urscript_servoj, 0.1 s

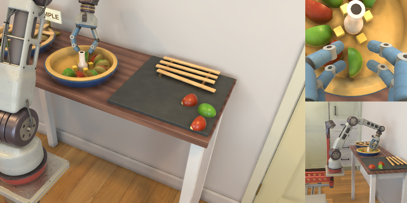R joints -8 24 87 -4 95 -111, 781 44 68, -42 -12 -90, -46 88 10, 36, tips 19 -26 147, 18 26 146, -18 26 146, -18 -26 146. Torso joints 199. Base. Camera -177 -669 683, 75 30 -60, 42 -91 7
servoj([-0.1313, 0.4129, 1.5261, -0.0665, 1.6541, -1.9374])
rq_move(183)
set_thumb([0.019, -0.026, 0.147])
set_index([0.018, 0.026, 0.146])
set_middle([-0.018, 0.026, 0.146])
set_ring([-0.018, -0.026, 0.146])
set_torso([0.199])
set_base([0.000, 0.000, 0.0000])

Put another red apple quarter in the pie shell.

servoj([-0.1059, 0.3671, 1.5175, -0.0884, 1.6842, -1.9405])
rq_move(175)
set_thumb([0.019, -0.028, 0.147])
set_index([0.018, 0.028, 0.146])
set_middle([-0.018, 0.028, 0.146])
set_ring([-0.018, -0.028, 0.146])
set_base([0.000, 0.000, -0.0002])
